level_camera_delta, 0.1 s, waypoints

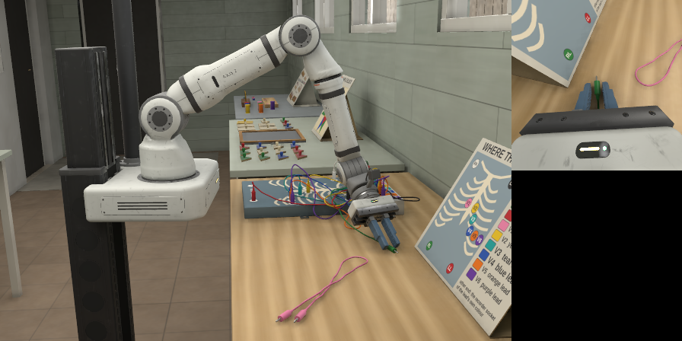R 305 494 1287, 28 62 -73, -94 1 -35, 21. Base. Camera 1312, -1 23 97, 100 3 0

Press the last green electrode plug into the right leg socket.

R500506500500501499500
